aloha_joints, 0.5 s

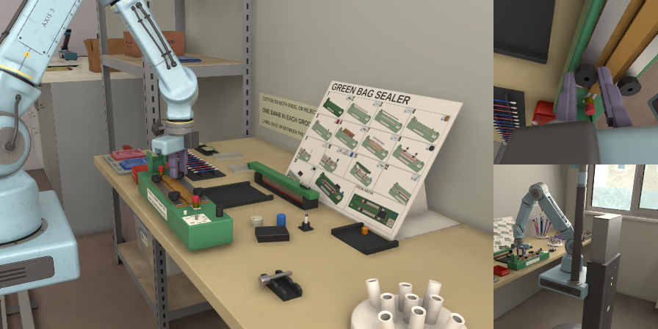R joints -33 31 -26 126 19 34 37, 454 84 80, 0 0 -100, -87 -50 0, 23. Torso joints 457. Base. Camera 79 -977 417, 44 85 -28, 89 -46 0
[-0.571, 0.539, -0.455, 2.191, 0.326, 0.590, 0.646, 0.31, 0.457, 0.000, 0.000, 0.000]

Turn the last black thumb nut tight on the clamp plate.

[-0.771, 0.628, -0.769, 2.199, 0.602, 0.718, 1.409, 0.00, 0.457, 0.000, 0.000, 0.000]
